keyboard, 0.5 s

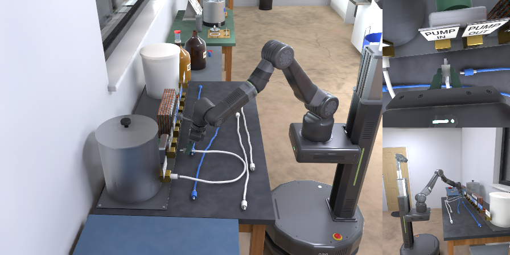R -42 947 1342, -34 94 4, 10 -1 99, 19. Base. Camera 1020, -2 53 85, 100 3 0

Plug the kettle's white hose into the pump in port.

> a7 f11 s1 q2 x19
